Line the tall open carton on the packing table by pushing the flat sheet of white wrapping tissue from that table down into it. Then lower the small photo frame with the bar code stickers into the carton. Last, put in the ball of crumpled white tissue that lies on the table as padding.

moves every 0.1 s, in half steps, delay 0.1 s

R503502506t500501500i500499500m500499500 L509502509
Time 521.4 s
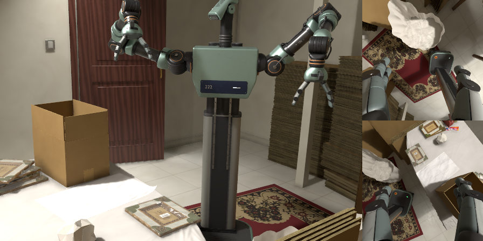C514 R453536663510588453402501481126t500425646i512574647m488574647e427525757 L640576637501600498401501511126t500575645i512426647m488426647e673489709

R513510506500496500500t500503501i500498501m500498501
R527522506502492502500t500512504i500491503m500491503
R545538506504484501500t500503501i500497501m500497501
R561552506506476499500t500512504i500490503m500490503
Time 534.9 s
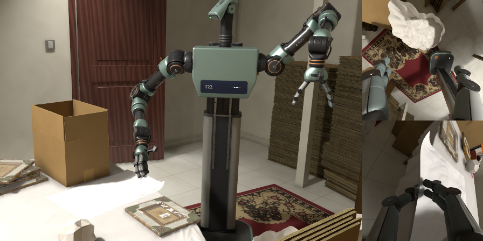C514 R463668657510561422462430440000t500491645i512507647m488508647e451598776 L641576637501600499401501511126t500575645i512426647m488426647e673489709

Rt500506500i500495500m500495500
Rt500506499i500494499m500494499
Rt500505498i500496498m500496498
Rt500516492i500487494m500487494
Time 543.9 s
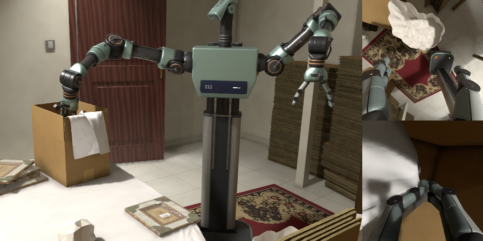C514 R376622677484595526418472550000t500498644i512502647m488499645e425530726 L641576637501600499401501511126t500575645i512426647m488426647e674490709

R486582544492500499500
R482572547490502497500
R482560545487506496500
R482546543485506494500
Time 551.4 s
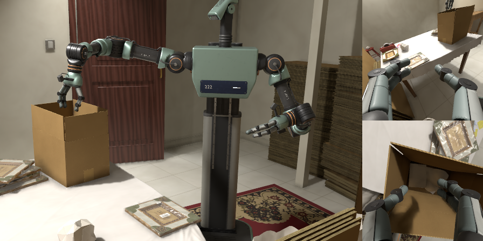C514 R385590655486598489413493549059t500461645i512537646m488538646e424530739 L577604618407530478485523596050t500534646i512467646m488467646e651619704

R534472511499494504500 L496510488486504500500
R549454507495492509500 L489514481478506499500
R561442504494490513500 L485518476471508498500
R571434502492486517500 L478520471467510498500
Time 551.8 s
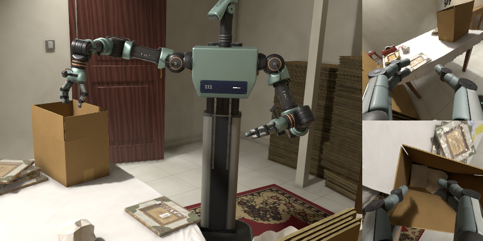C514 R393580652479597485411488544059t500461645i512537646m488538646e424530742 L574607613406527478490538592050t500534646i512467646m488467646e644620701

R577432502489486520500 L475522467465510497500
R583434501485484520500 L473522467465510497500
R585440500483482521500 L474522469465510497500
R589448504481482521500 L472522470465512497500
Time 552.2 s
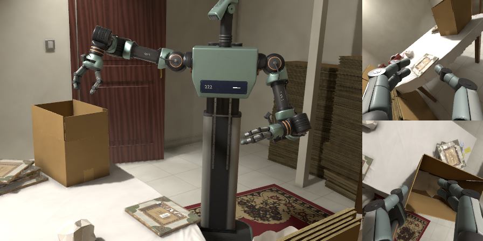C514 R410564649467590471409478535059t500461645i512537646m488538646e424530745 L567611606405524479498561579050t500534646i512467646m488467646e634621696

R592458506481480521500 L471522468465510497500
R594474505482476517500 L469522468465510495500
R595490503486472512500 L470520470463510495500
R593512499488472504500 L468520470463510495500
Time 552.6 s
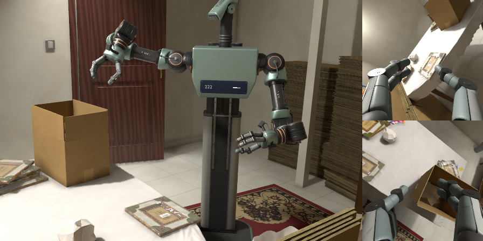C514 R428557648462581455408470525059t500461645i512537646m488538646e423533746 L560615599404522482506578563050t500534646i512467646m488467646e625619689

R588530494493472495500e489576467 L470520470465510495500
R579546487496476482500e491576463 L468520470465510495500
R566556481498482474500e498534482 L468520472465510495500
R558558480500488470500e498532486 L468520474465510495500
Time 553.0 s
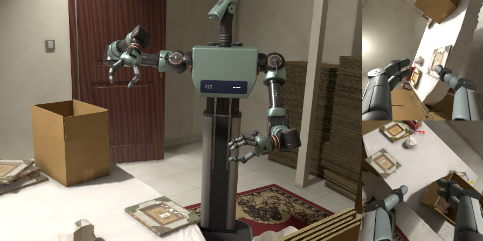C514 R448566644480581445402480507059t500461645i512537646m488538646e422543742 L552620591403521484514592536050t500534646i512467646m488467646e618615682

R550552479500492468500e498570474 L468516476465508497500
R545552476499494464500e504604459 L469516478467508494500
R538550471499496466500 L471516482471508494500
R537550463495496466500 L480510487475506495500
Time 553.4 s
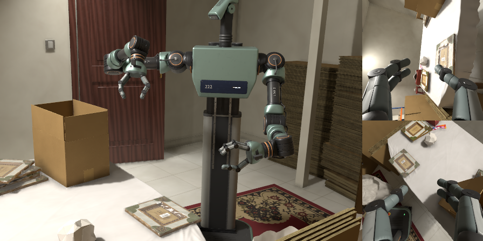C514 R458577637503583445400506502059t500461645i512537646m488538646e423561734 L544623586403520486519598511050t500534646i512467646m488467646e613609675

R540548454493496467500 L489506491484504498500
R537544442489496467500 L496502499492502499500
R533538429486494472500
R523534416483496478500
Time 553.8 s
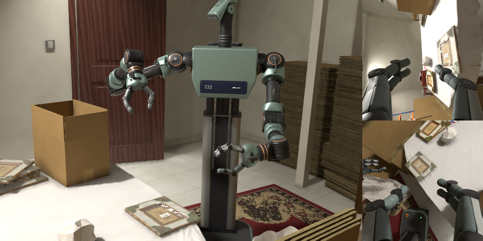C514 R466587623526576440405530497059t500461645i512537646m488538646e432585724 L542624584403521487521598503050t500534646i512467646m488467646e612607673

R516528409480498485500
R513520401478498489500
R508512400479500495500
R508508400484500498500
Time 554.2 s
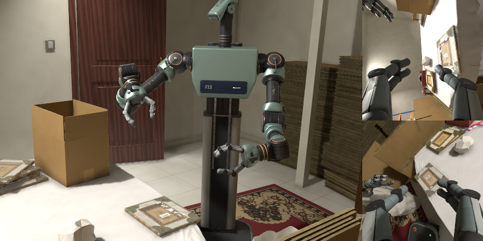C514 R468591604533565432408538491059t500461645i512537646m488538646e449600709 L542624584403521486521598503050t500534646i512467646m488467646e612608673

R512504397484498500500
R516500399486498504500
R518498397489498508500
R522500398491498509500
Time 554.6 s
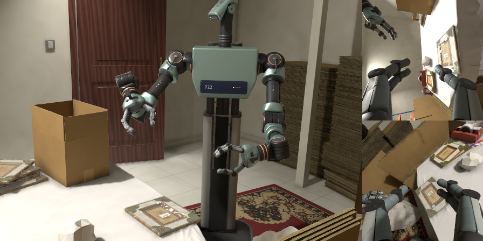C514 R471593577534558426408536485059t500461645i512537646m488538646e466600690 L542624584403521486521598503050t500534646i512467646m488467646e612608673

R525504402491498509500
R524516412491498511500
R520530427494500513500
R514544452495500511500
